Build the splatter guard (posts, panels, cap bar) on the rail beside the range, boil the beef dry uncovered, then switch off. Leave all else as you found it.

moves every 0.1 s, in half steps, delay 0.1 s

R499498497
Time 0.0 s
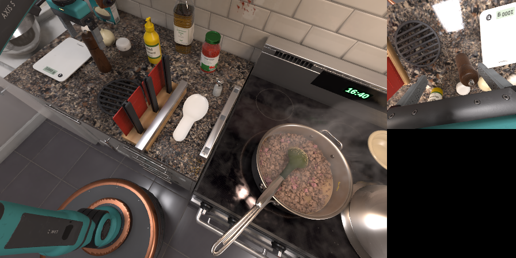C564 R416607382500600500411500546110

R498488492
R494474485500500500460
R492458473502500501460
R494448462503500499460
R507450451504500498468
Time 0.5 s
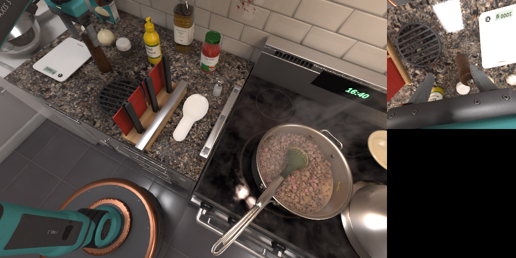C564 R415603381500600500411500546060

R525460440506500497500
R547472425509500496500
R566478408510500494500
R580480396513500493500
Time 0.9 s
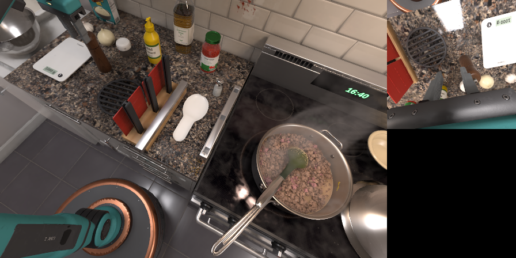C564 R418598373501600503411500546038

R589482387513500493500
R593480385514500492500
R592480382514502492500
R592478382514502492500
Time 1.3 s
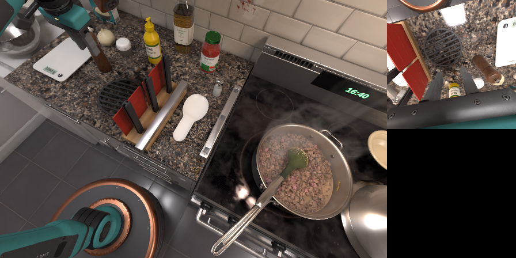C564 R431595357504599510411499545038

R590478381514502492500
R590476381514500492500
R592478382515500490500
R586480388514500492500
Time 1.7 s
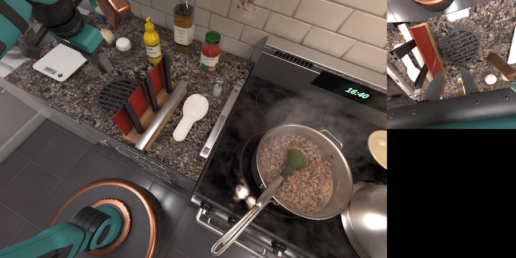C564 R447591336509598518411499546038

R580484398512500491500
R566486416508500493500
R551488435507500495500
R534492457
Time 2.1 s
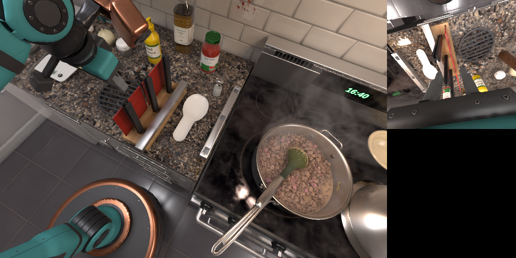C564 R459589321512596525411499546038

R518494476
hold
hold
hold
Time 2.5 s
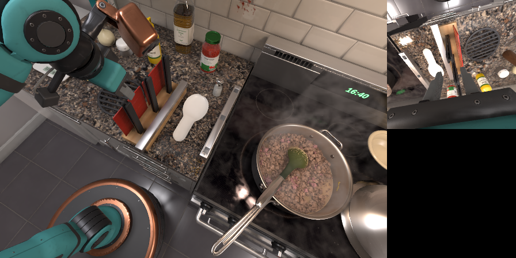C564 R462589317513596526411499546038

hold
hold
hold
R498496496
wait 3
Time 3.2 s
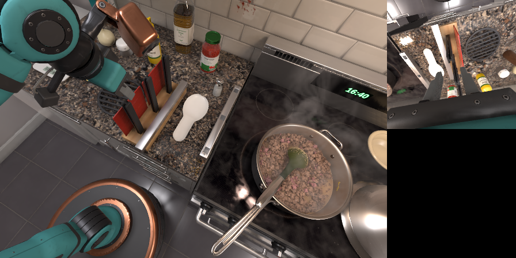C564 R462588316513596526411500546038

R499500497
R498514496
R496530495501500498500
R496552495
R496566495
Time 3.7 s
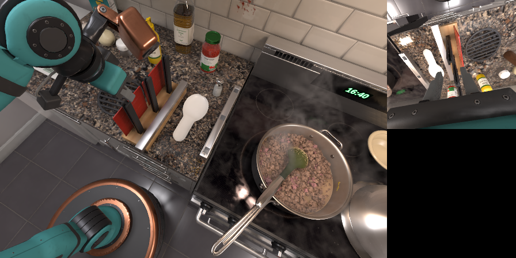C564 R462592316514596526411500546038

R498574496
R498574496
R498566496
R499554497
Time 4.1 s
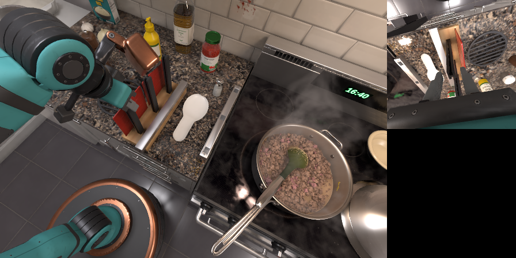C564 R461602316514595526411500546038

R499534497
hold
hold
R498500499500500500462
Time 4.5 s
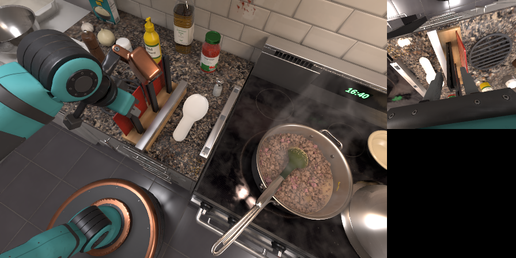C564 R461608316514595526411500546038

hold
hold
hold
hold
hold
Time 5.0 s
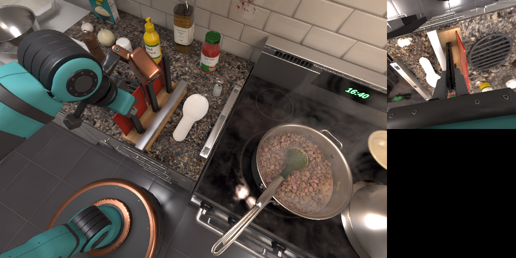C564 R461608316514595526411500546016

R499482497
R499462497
R501442498
R503430502
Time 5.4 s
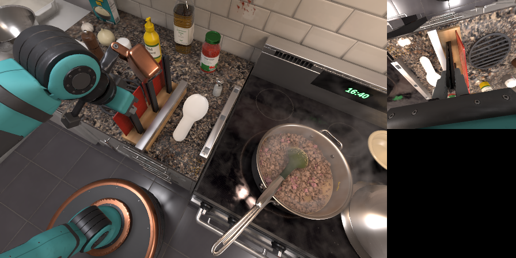C564 R461605316514595526411500546016

R516430512
R533438523
R558452535
R584466547
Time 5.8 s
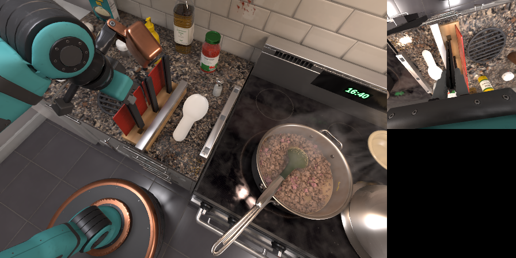C564 R465594319514595526411500546016

R608478552
R628486554
R639494551
R645500545
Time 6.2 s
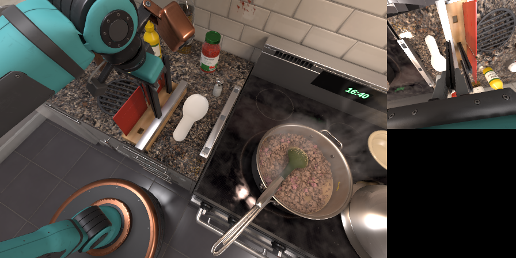C564 R484592327513596526411500546016

R646504539
R647506533
R647508533
R649508533
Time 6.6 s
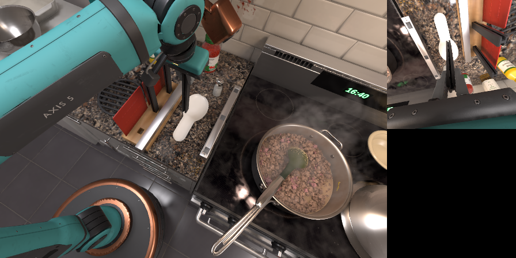C564 R504593332513596526411500546016

R647508541
R643508548
R635506562
R628506575
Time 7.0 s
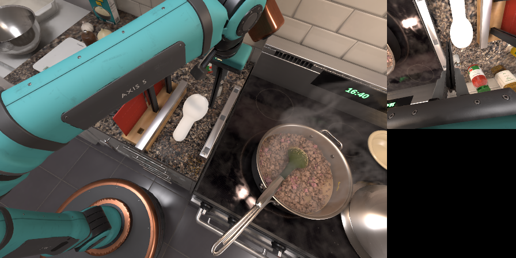C564 R527594339513596526411500546016

R616506588
R602508596
R580508594
R560512585
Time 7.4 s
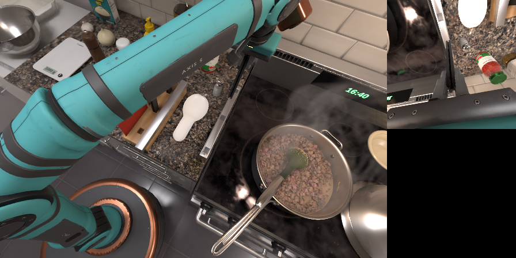C564 R546596352513596526411500546016

R539518561
R521522540
R507518520
hold
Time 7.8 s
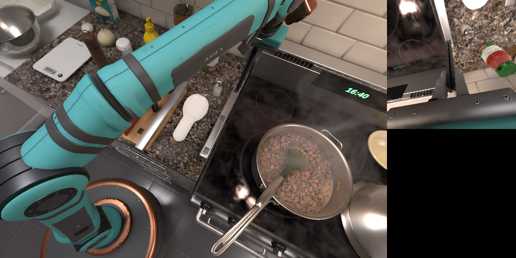C564 R553599362514596526411500546016

R497502501
hold
R498498499
hold
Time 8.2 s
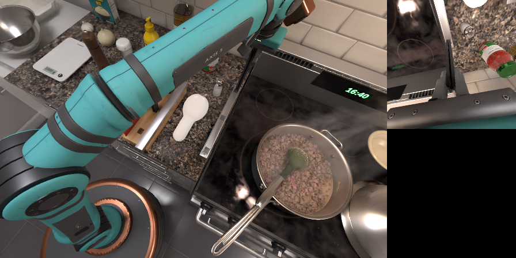C564 R553600363514595526411500546016

hold
hold
R496496500
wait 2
R496496500
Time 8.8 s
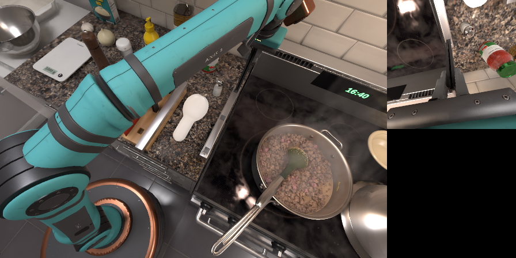C564 R553600363514595526411500546016

R496500500
R495504502
R496508500
R496508500
R497510498
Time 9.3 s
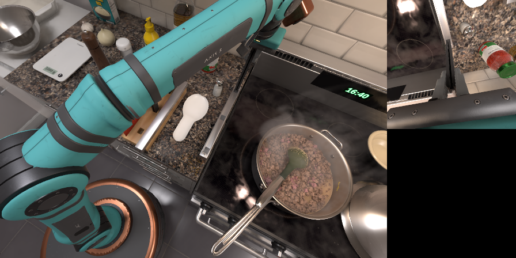C564 R553601363514595526411500546016

R497510498
R498512499
R498510499
R498510499
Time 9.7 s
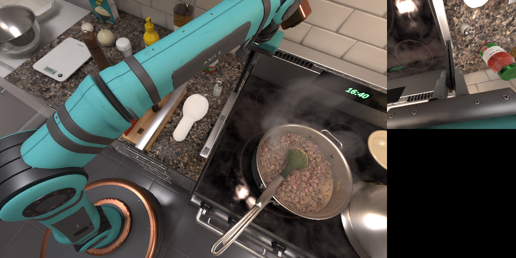C564 R553603363514595527411500546016

R497510498
R497510498
R497510498
R496510500
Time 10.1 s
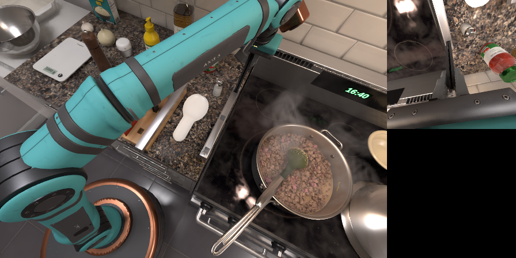C564 R553605363514595527411500546016

R496510500
R497510501
R498510499
R498512499
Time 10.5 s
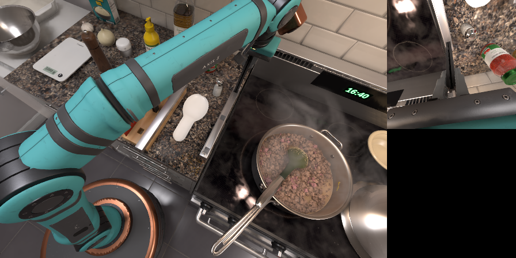C564 R553607363514595526411500546016

R497510498
hold
hold
R498496499
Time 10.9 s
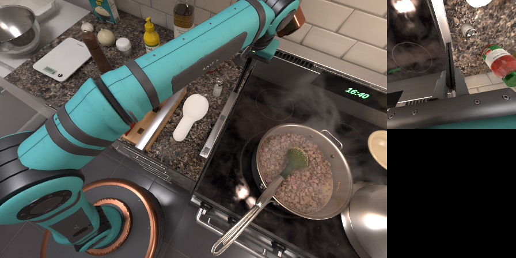C564 R553609363514595527411500546016

hold
hold
hold
hold
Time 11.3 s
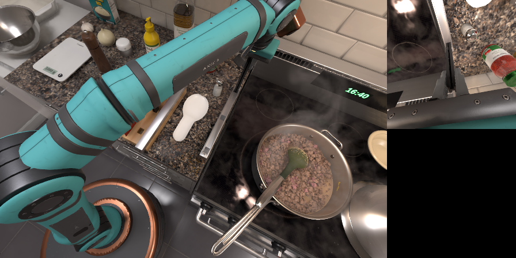C564 R553609363514595527411500546016

hold
R496498500500500500523
hold
hold
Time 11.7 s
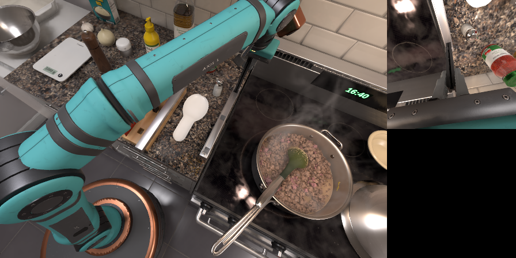C564 R553609363514595527411500546022

R498496499
R498490499
R498474499
R497454498
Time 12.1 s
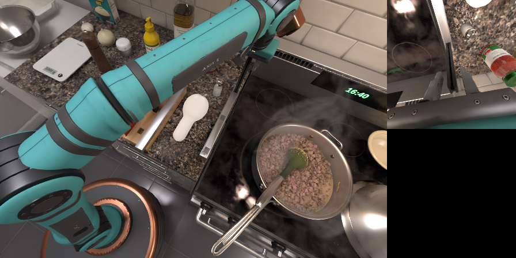C564 R553609363514595527411500546039

R497434498
R490426497
R477432492
R458446485
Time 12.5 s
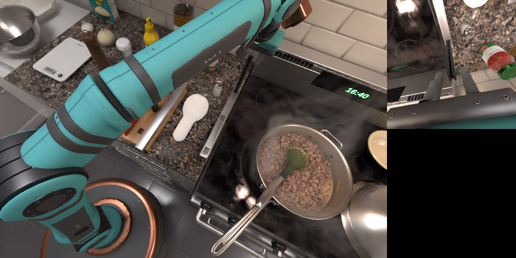C564 R553601363514595527411500546039

R432462478
R408476468
R384486462
R366490457
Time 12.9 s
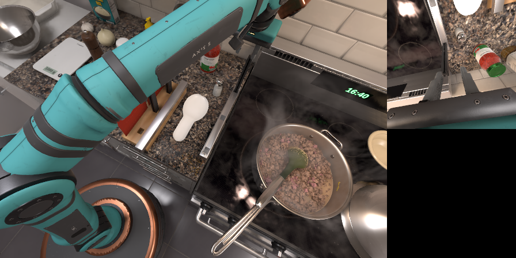C564 R542594360514595527411500546039

R358494454
R355494455
R355496455
R353494456
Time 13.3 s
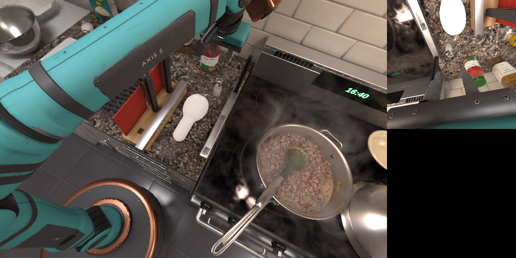C564 R524593354514595527411500546039

R353496456
R353498456
R354502454
R359506453
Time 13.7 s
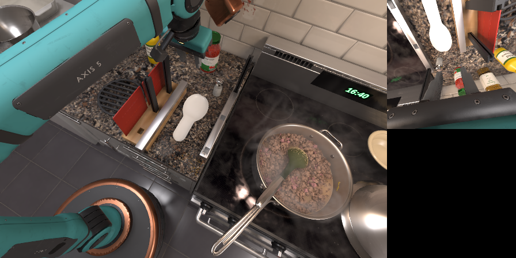C564 R501593348514595527411500546039

R372506455
R389506460
R414504470
R438502479
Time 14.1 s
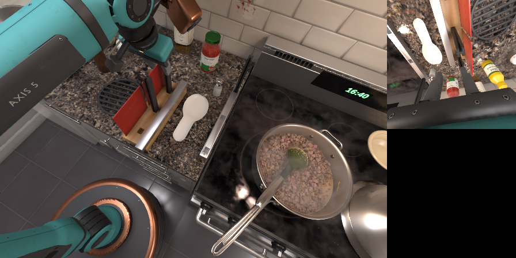C564 R480594341514595527411500546039

hold
hold
R495498497
hold
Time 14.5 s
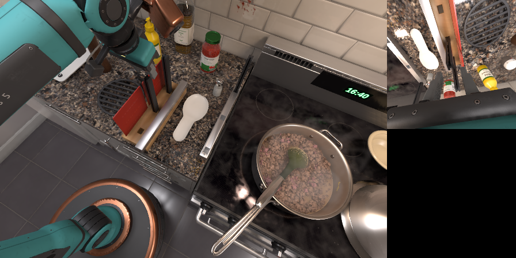C564 R473595339514595527411500546039

hold
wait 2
R499498497
hold
hold
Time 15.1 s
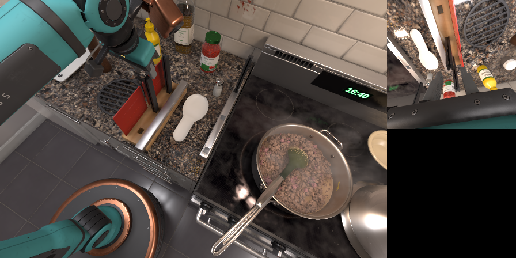C564 R473595339514595527411500546039

R499514497
R499532497
R499554497
R499564497
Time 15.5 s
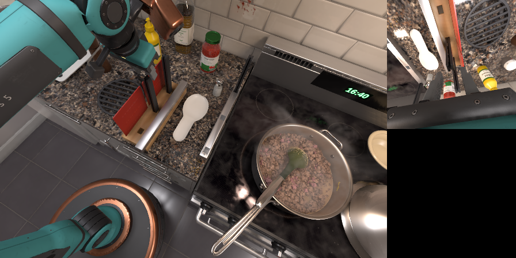C564 R473597338514595527411500546039

R499562497
R499552497
R499534497
hold
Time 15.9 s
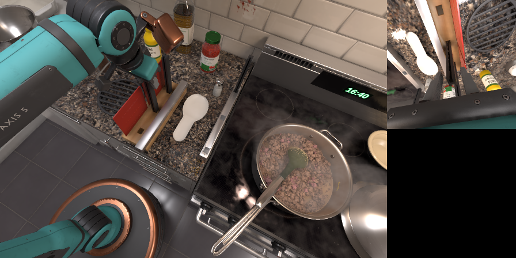C564 R473607338514595527411500546039

hold
R498500499498500499462
hold
hold
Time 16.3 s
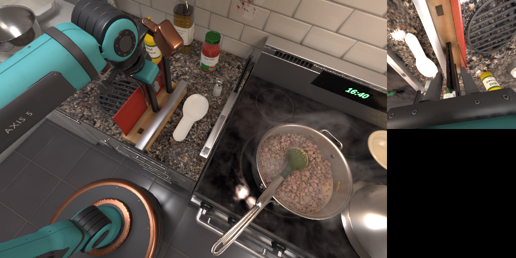C564 R473609338514595526411500546028

hold
hold
hold
R499482497
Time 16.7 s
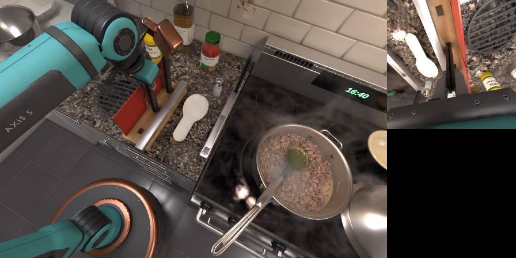C564 R473609338514596526411501546016

R499464497
R499442497
R501432498
R513430498
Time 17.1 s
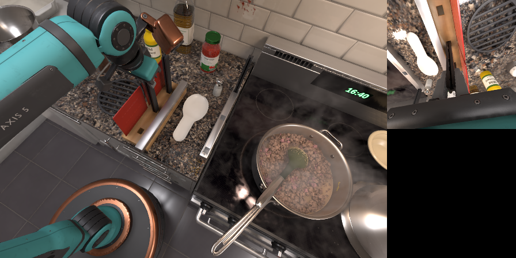C564 R473605338514596526411501546016

R530436496
R556448495
R580464492
R607484489
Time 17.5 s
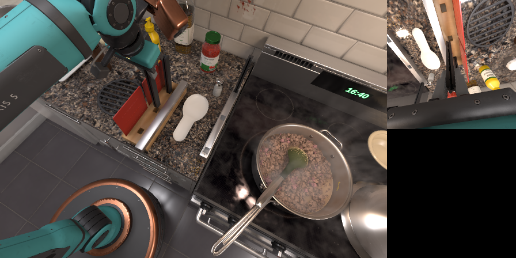C564 R476595338514596526411501546016

R627498487
R638508484
R644512480500500500500
R645512479
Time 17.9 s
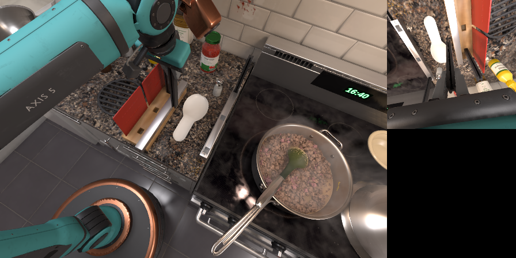C564 R494593336513596526411500546016

R644512478
R640510480
R632510482
R615510484
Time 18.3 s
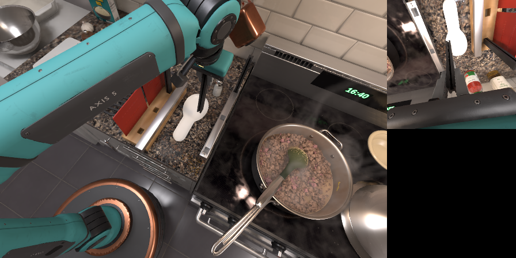C564 R517596333513596526411500546016

R595512487
R563518490
R537522496
R515520497
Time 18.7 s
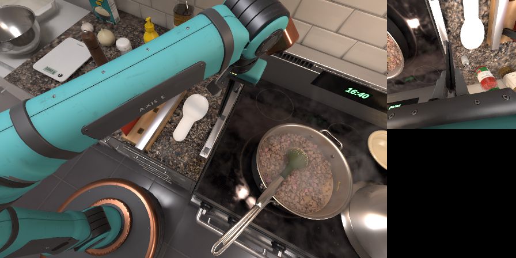C564 R534598331513596526411500546016

hold
hold
hold
hold
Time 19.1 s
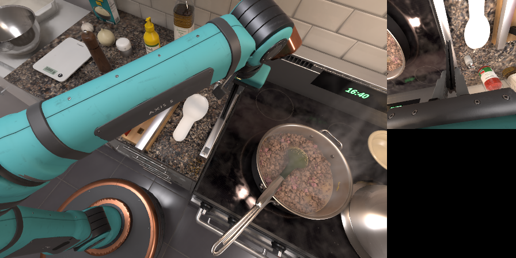C564 R536601331513596526411500546016

hold
hold
R496496500
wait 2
R496498500
R496500500
R496504500501502498500
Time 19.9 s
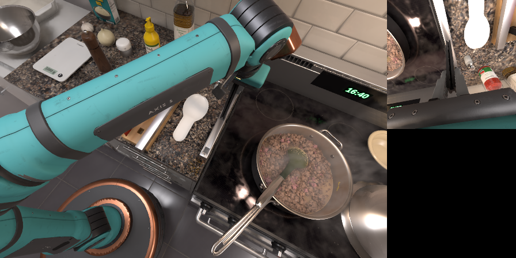C564 R536601331513596526411500546016

R497508498
R497510498
R498510499
R498510499
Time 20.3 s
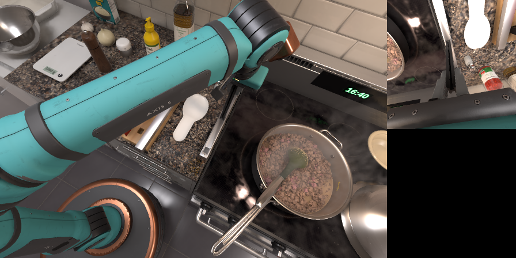C564 R536602331514596526411500546016

R498510499
R498512499
R497512498
R497512498
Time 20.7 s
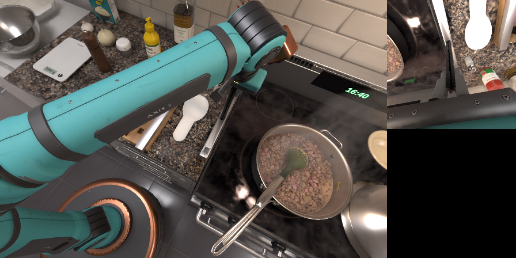C564 R536604331514595526411501547016

R497510498
R498510499
R498510499
R497512501
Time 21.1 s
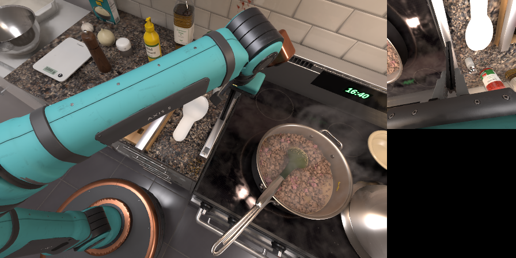C564 R536607331514595526411500547016

R496512500
R496510500
R497510498
R498508499
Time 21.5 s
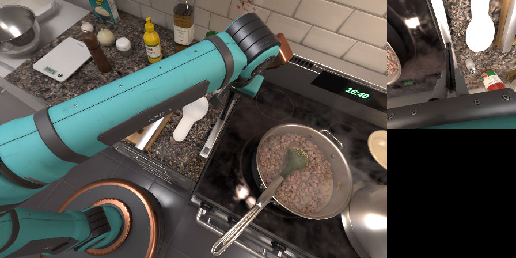C564 R536609331514595526411501547016

R498506499
R498496499
hold
hold
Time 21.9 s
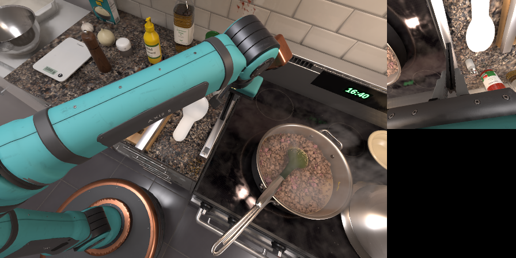C564 R536609331514595526411500546016

hold
hold
hold
R498498499500500500523
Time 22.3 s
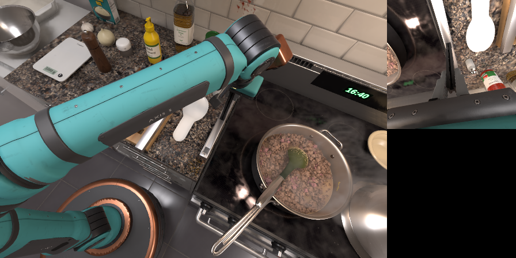C564 R536609331514595526411500547016

hold
hold
hold
R496488500
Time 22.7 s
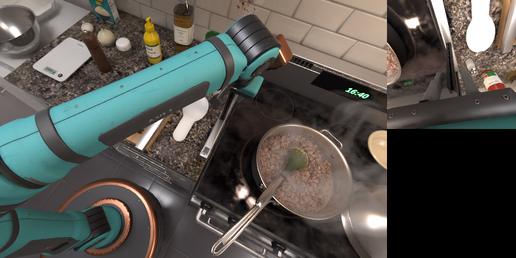C564 R536609331514595526411500547039

R496470500
R496450500
R497430498
R492424502
